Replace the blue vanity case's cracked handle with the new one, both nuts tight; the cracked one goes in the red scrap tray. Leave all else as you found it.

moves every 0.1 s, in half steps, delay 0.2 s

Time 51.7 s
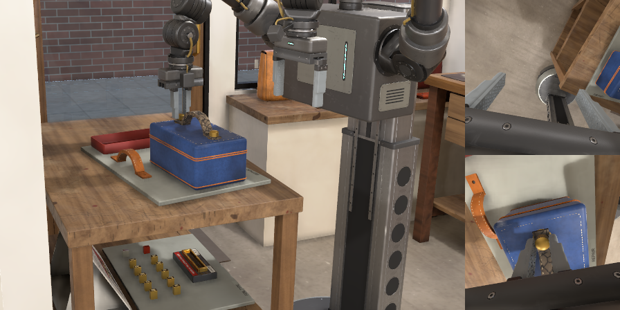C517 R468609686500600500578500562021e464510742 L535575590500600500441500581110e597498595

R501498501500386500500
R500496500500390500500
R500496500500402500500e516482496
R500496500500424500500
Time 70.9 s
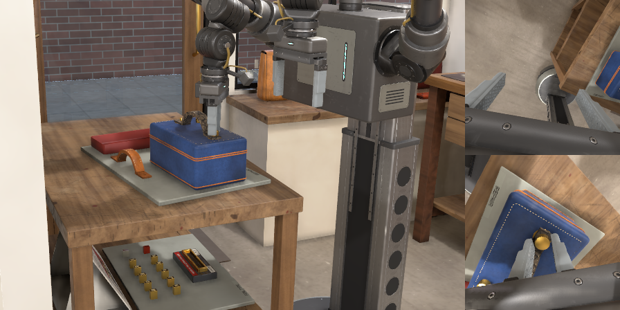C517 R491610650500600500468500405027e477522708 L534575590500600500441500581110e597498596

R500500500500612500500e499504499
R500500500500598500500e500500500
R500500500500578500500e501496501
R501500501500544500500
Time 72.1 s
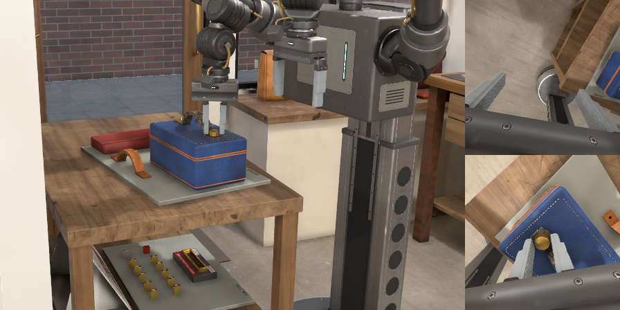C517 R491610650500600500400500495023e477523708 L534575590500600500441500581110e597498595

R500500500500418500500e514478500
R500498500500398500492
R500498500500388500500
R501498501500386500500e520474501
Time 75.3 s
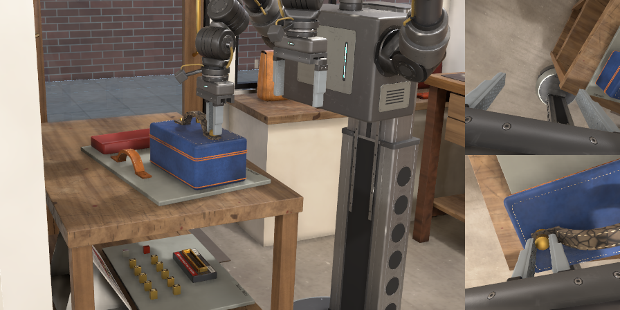C517 R491610650500600500452500588021e491507708 L535575590500600500441500581110e597498595

R500500500500554500500
R500500500500582500500
R501500501500602500500
R501500501500612500500
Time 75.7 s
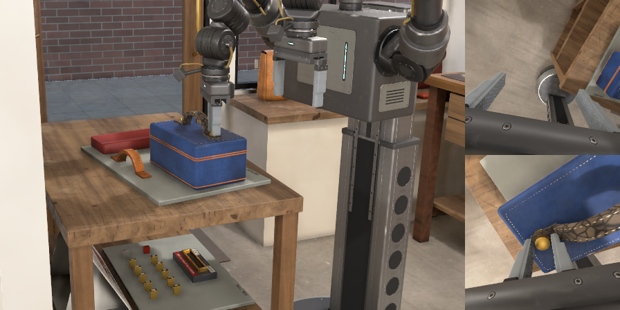C517 R491610650500600500480500598027e490508708 L534575590500600500441500581110e597498595

R499500501500614500500
R500500500500612500500
R500500500500612500500
R500500500500612500500
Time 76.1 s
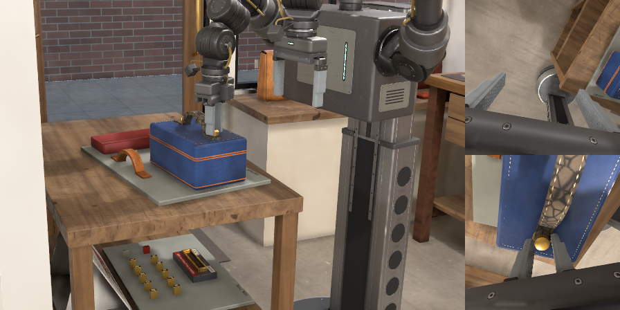C517 R491610650500600500550500587027e484513708 L534575590500600500441500581110e597498595

R500500500500614500500
R500500500500614500500
R500500500500614500500
R501500501500612500500e489520497
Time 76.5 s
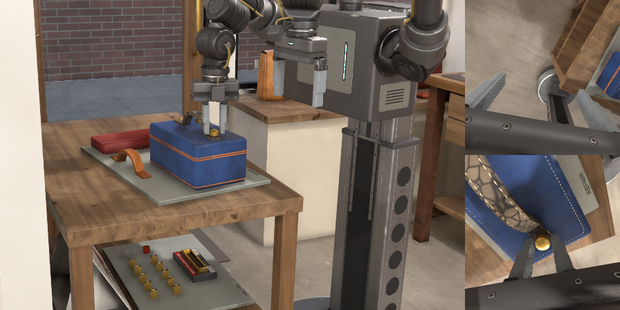C517 R491610650500600500599500511027e480518709 L534575590500600500441500581110e597498595

R501500501501612501500e497508497
R500500500500614500500e500502497
R500500500500614500500e500500500
R501500501500614500500e500502500
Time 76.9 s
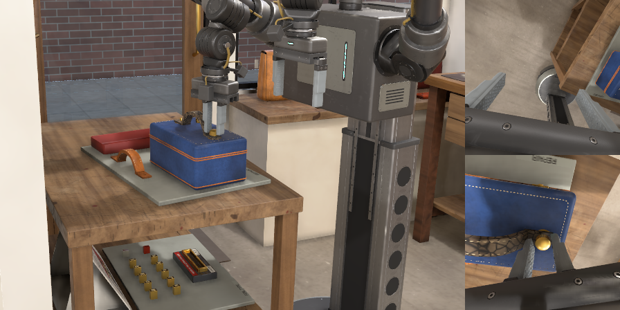C517 R491610650500600500574500433027e477522708 L534575590500600500441500581110e597498595

R501500501500614500500e501500499
R500500500500612500500e500502500
R500500500500612500500e503496500
R500500500500612500500
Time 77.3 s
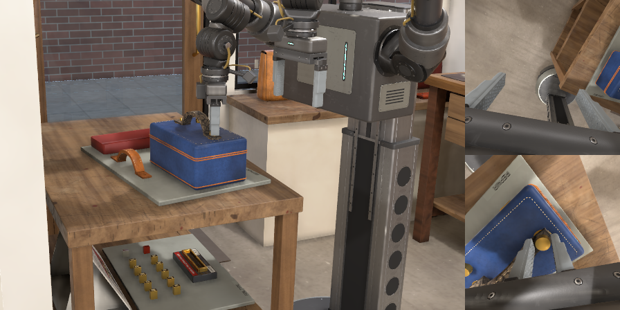C517 R491610650500600500499500400027e477523708 L534575590500600500441500581110e597498595

R500498500500612500500e500498500
R499500501500614500500e500500500
R500500500500610500500e501496501
R501500501500598500500
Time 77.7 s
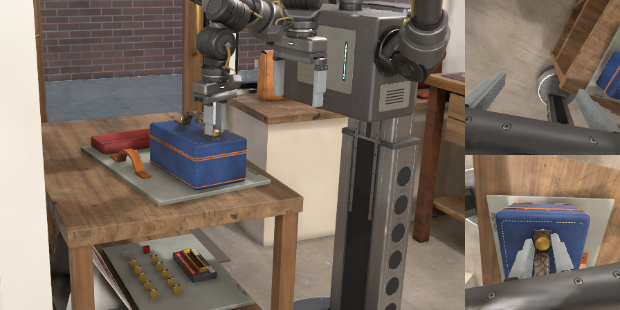C517 R491610650500600500433500426027e477523708 L534575590500600500441500581110e597498595

R501500501500580500500e496506501
R500500500499546499500
R499500501500516500500
hold
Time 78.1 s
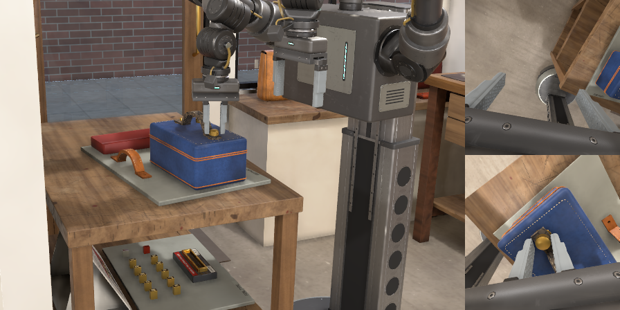C517 R491610650500600500400500493027e477523708 L534575590500600500441500581110e597498595

R500500500
R500500500500498500487
R500500500500494500500
R500500500500486500500
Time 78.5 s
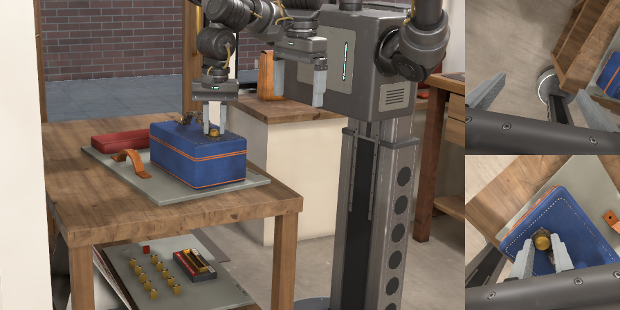C517 R491610650500600500400500496027e477524708 L534575590500600500441500581110e597498595

R500500500500466500500
R500500500500446500500
R500500500500420500491
R500500500500398500500e516474502
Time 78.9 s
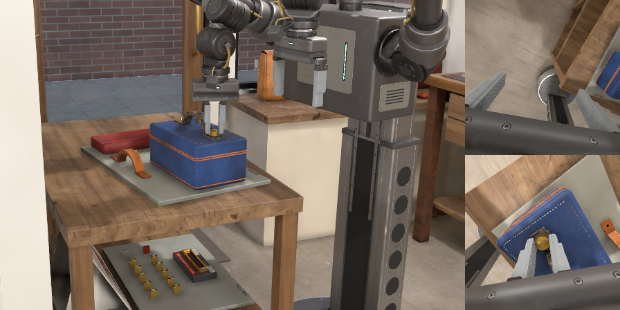C517 R491610650500600500402500478021e477523708 L534575590500600500441500581110e597498595

R500500500500388500500
R500500500500386500500
R501500501500386500500
R501500501500386500500e523472498
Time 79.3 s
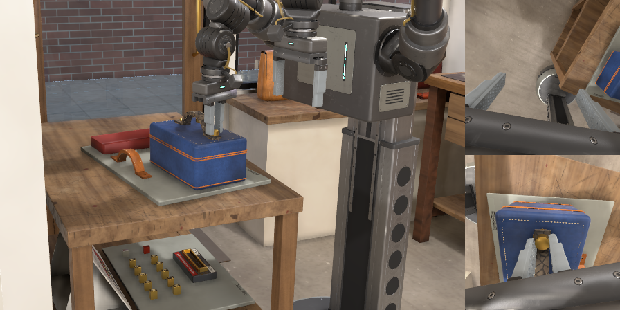C517 R491610650500600500443500418021e480519709 L534575590500600500441500581110e597498595

R501500501501388501500
R501500501501388501500
R501500501500388500500
R501500501500386500500
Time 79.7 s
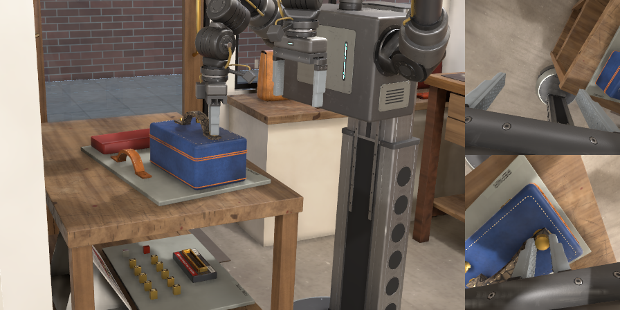C517 R491610650500600500523500403021e484513708 L534575590500600500441500581110e597498595

R501500501500386500500e513490499
R501500501500386500500e503498500
R501500501500386500500e500500500
R500500503500388500500e500500500
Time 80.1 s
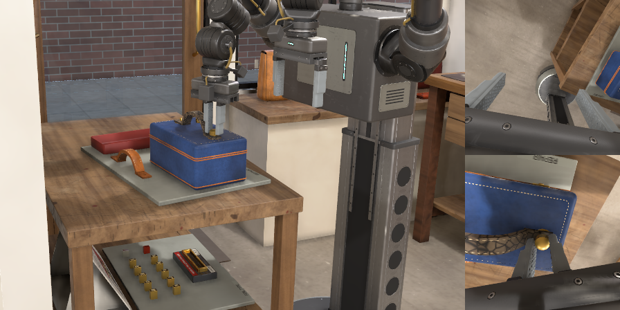C517 R491610650500600500582500443021e487510708 L534575590500600500441500581110e597498595

R500500503500386500500e497504500
R500500503501386501500e499502499
R500500503501386501500e501500499
R500500503500386500500e500500500
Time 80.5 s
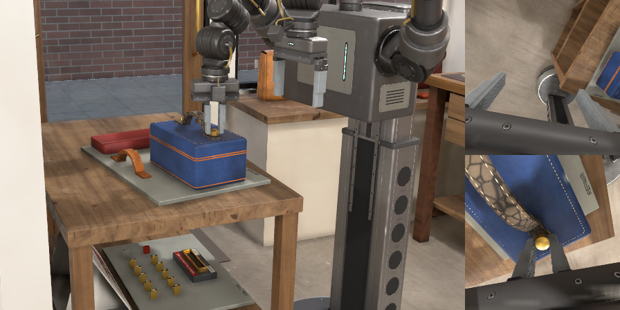C517 R491610650500600500597500524021e487510708 L535575590500600500441500581110e597498595

R500500503500386500500e499500501
R500500503500388500500e497500500
R499500501500388500500
R499500501500390500500e504498499
